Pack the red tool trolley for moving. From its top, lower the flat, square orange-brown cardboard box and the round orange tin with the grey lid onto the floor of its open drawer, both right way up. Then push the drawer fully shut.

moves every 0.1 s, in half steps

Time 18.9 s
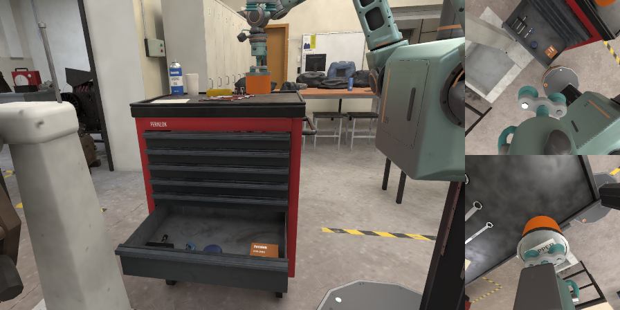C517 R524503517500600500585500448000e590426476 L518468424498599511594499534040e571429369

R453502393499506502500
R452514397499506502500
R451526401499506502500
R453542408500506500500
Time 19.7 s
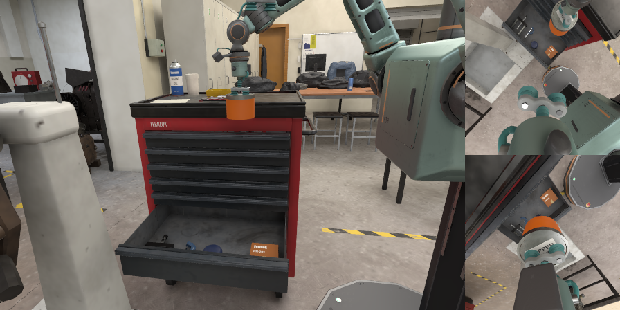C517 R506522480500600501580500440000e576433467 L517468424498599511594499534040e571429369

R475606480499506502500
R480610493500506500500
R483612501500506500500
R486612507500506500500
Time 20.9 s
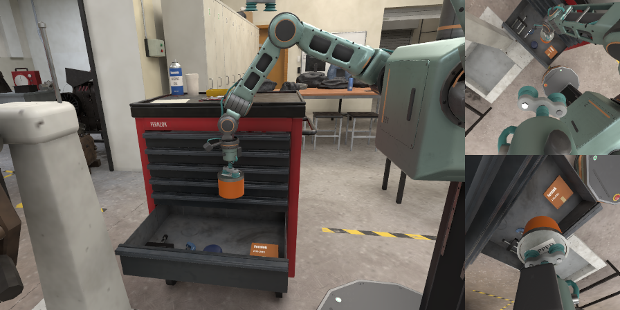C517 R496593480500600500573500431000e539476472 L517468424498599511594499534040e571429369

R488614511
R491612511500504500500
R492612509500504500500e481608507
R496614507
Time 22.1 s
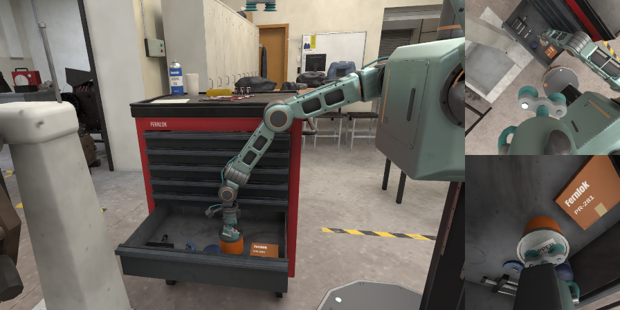C517 R493656482501600500571499429000e538539476 L517468424498599511594499534040e571429369

R502524504
R500510503
hold
hold
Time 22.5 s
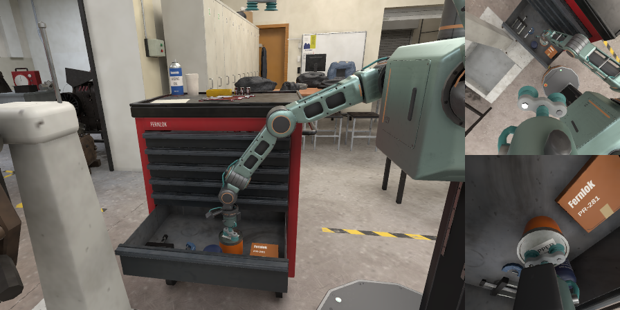C517 R493659482500600500571500429000e539543476 L518468424497599511594499534040e571429369

R502506501500500500530
R502502501
R502500501
R502496501
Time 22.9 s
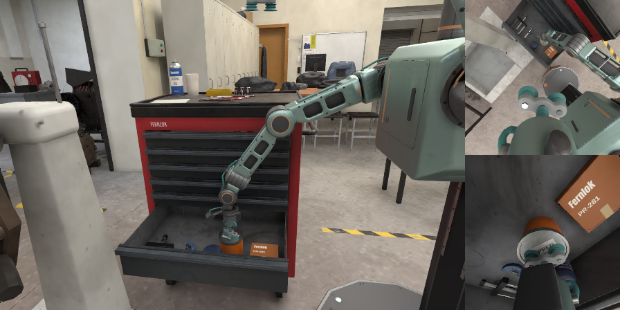C517 R493659482500600500571500429040e539542476 L517468424498599511594499534040e571429369

R502488501
R501480498
R501460496500502503500
R498438490498504506500e476420495
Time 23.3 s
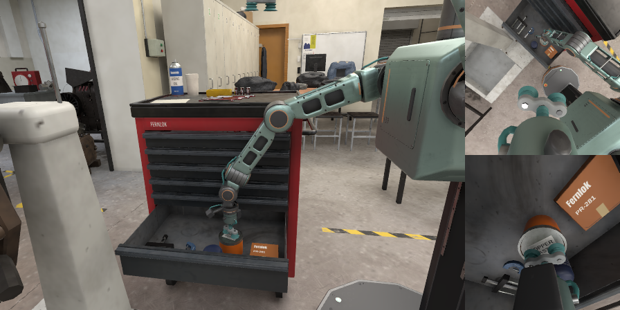C517 R493654482499600500570500429040e537536476 L518468424498599511594499534040e571429369

R495418475496506507500
R497414455495508509500
R498434426495510512500
R499464404492512515500
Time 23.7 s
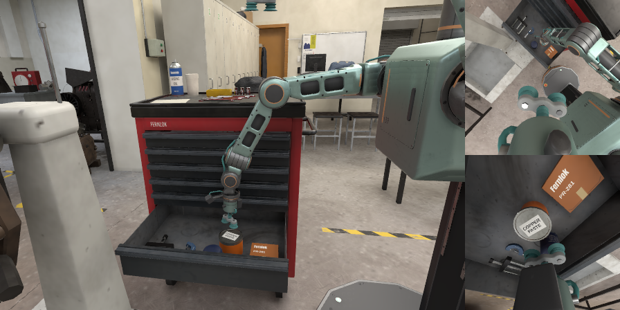C517 R493638473492600497566503425040e533517473 L518468424498599511594499534040e571429369

R500488394494512516500
R498496390494510516500
R501500387494510513500e500500460
R501500389494510513500e501508472
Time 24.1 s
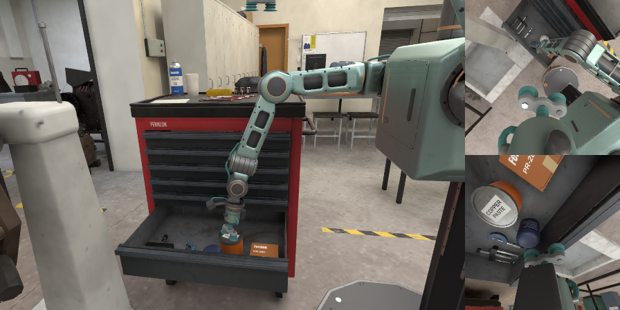C517 R493637450480598493559506420040e532514464 L517468424498599511594499534040e571429369

R503500391494510513500e500522484
R501500392492510515500e502528491
R500500391494512516500e504542490
R501506392494512516500e506556487
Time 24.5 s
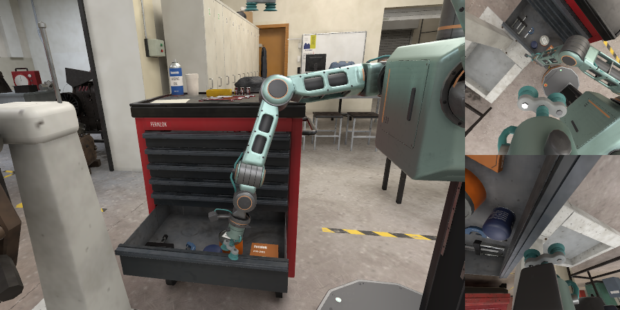C517 R493637427470595491553508415040e533519461 L518468424498599511594499534040e571429369

R503528412495510514500e513566482
R502552440494508513500
R504564471496506510500
R504560495496504507500
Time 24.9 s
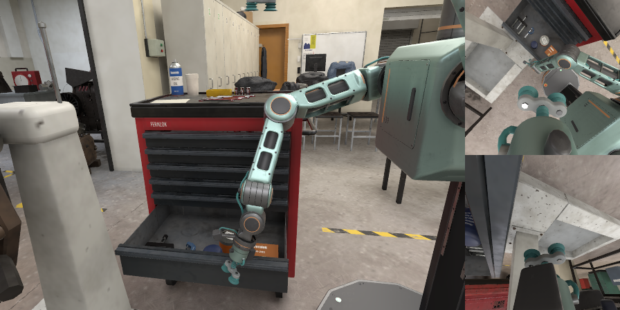C517 R494646413461592489546509412040e536534456 L518468424498599511594499534040e571429369

R503536505
R502514504500502503500
hold
R500500500500500500500
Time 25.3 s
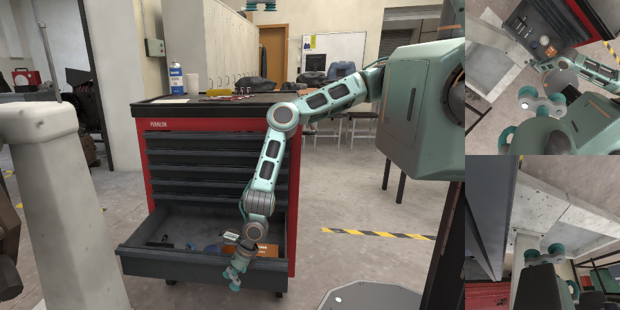C517 R494651414459591489545510411040e538538456 L518468424498599511594499534040e571429369

hold
hold
R503498518
R505498537
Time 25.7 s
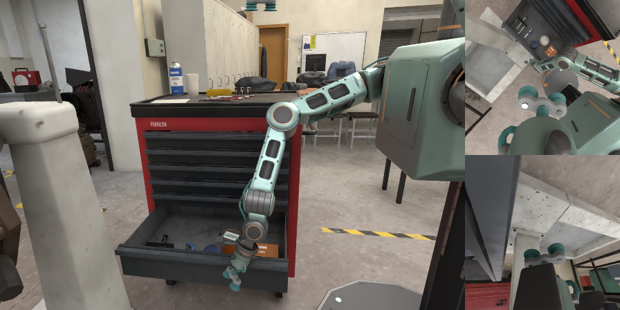C517 R494650415459591489545510411040e537538457 L518468424498599511594499534040e571429369

R507500546
R509502548
R511502552504500498500
R510504562511502496500
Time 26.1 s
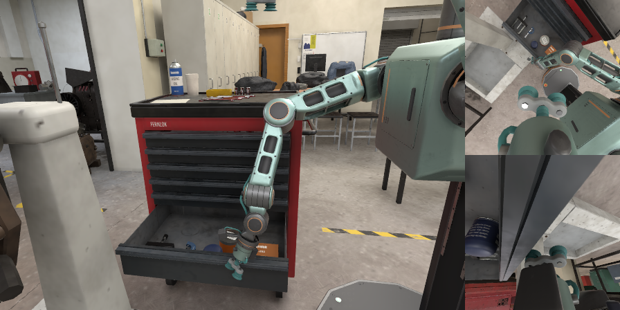C517 R496650424459591490545510411040e536536464 L518468424498599511594499534040e571429369

R512508580518504492500
R513510594525506487500e496490510
R515512604529506485500
R515512604530506487500
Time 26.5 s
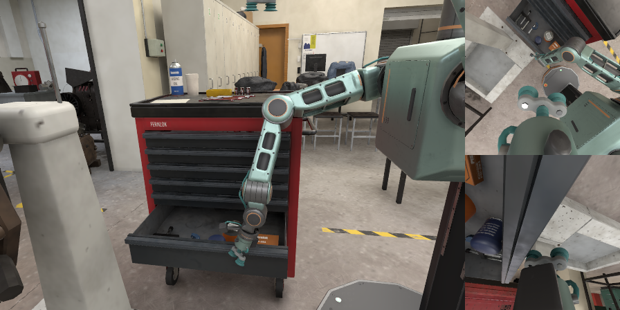C517 R499652441466594506544521413040e536534467 L518468424498599511594499534040e571429369

R515510604529506488500
R517510602529506488500
R517508602530506487500
R517508602529506485500
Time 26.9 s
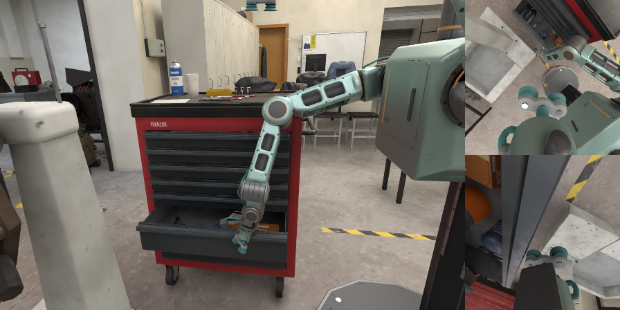C517 R502653462474593527542536417040e536535469 L518468424498599511594499534040e571429369

R518508601527506487500
R516508597527506487500
R516508588526504488500
R512506574522504490500
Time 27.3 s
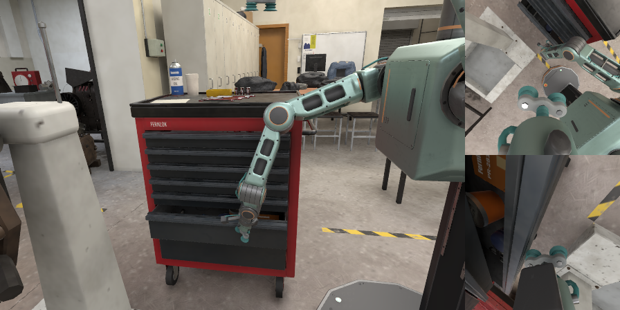C517 R505655482484588546543548423040e538540470 L518468424498599511594499534040e571429369

R511504563515502495500e506512502
R511500555
R510498546
R507500538
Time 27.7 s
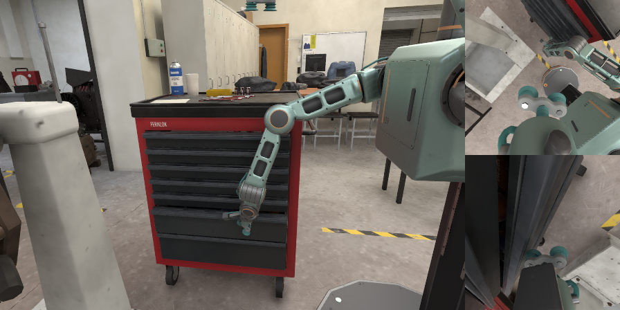C517 R507655494486584552544552427040e538541473 L517468424498599511594499534040e571429369

R505502528
R503500521
R504498511
R502498507
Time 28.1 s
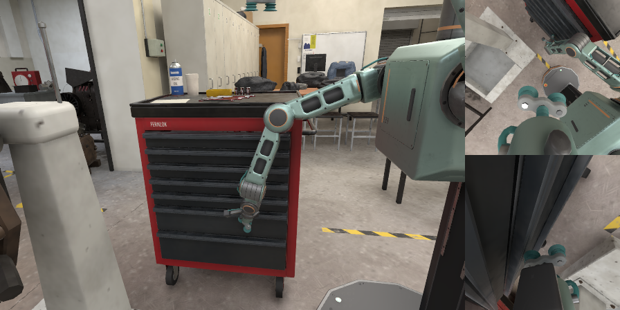C517 R507656498486585551544552426040e538540476 L517468424498599511594499534040e571429369

hold
hold
R496498478
R489496448
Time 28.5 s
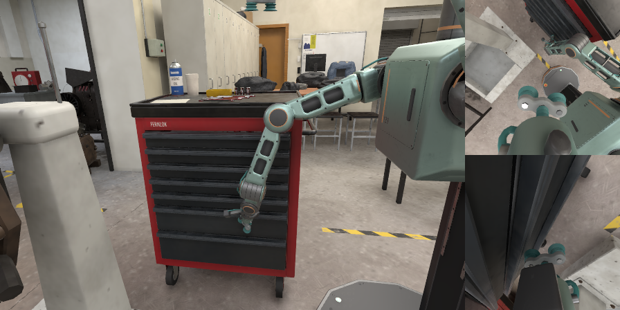C517 R507655495486585552543552426040e538540475 L518468424498599511594499534040e571429369

R485486420
R483476410
R484466412
R486464422
